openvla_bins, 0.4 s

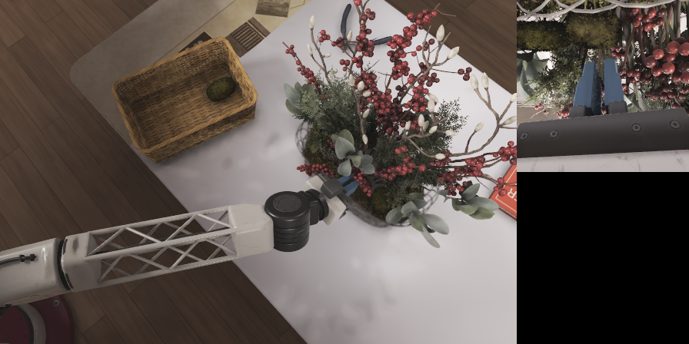R 205 28 941, 78 -38 50, -60 -70 40, 8. Camera 1124, -5 -33 -94

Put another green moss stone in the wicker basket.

129 128 130 128 128 128 0
